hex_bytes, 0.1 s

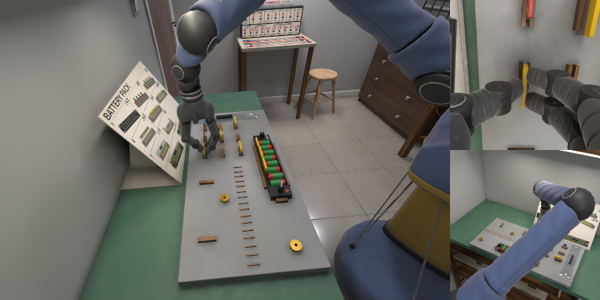R -94 446 559, 6 100 1, 100 -6 8, 0, tips 0 -12 176, 15 10 178, -15 10 177. Base. Camera 1332, -3 64 77, 100 5 0

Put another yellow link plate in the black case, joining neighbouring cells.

79A87E76D7FF808801FFF800800800800800800800800800800800800
